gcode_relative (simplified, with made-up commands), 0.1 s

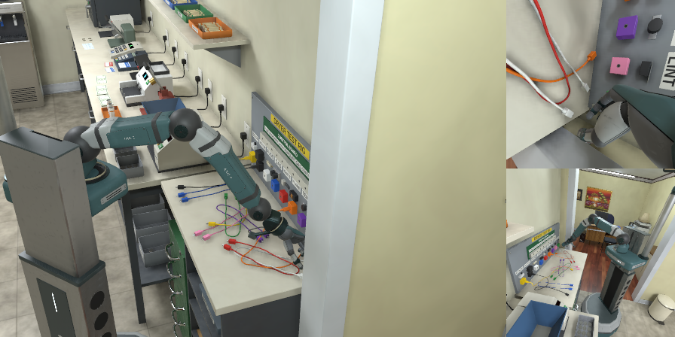R 305 -661 882, -36 -63 -69, 93 -28 -23, 12, tips 15 28 124, 15 66 125, 6 44 74. Base. Camera -946 -1194 2007, 75 44 -50, 50 -86 0

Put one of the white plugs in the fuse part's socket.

G91 G1 X0.3 Y-0.7 Z-5.5 A-0.2 B-0.2 C0.3 S12.3
